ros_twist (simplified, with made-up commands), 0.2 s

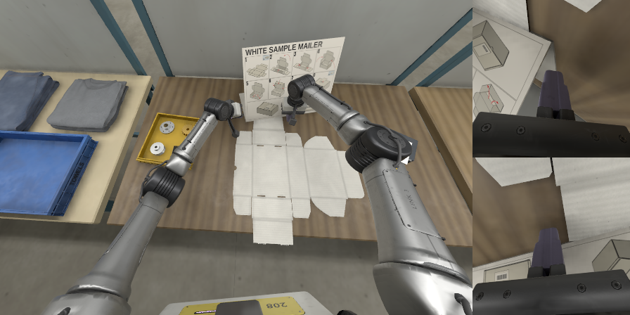R 679 -288 41, 0 -5 -100, 12 99 -5, 0. L 704 -52 53, 44 -53 -73, 18 85 -50, 0. Base. Head -4 66. Camera 219 -4 644, 41 -3 -91, -7 -100 0

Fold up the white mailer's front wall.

right_twist: {linear: {x: 0.001, y: 0.009, z: -0.035}, angular: {x: 0.00, y: 0.00, z: 0.00}}
right_gripper: {position: 0.000}
left_twist: {linear: {x: -0.005, y: -0.015, z: -0.034}, angular: {x: 0.00, y: 0.00, z: 0.00}}
left_gripper: {position: 0.000}
cmd_vel: {linear: {x: 0.000, y: 0.000}, angular: {z: 0.00}}
head: {pan: 0.00, tilt: 0.00}
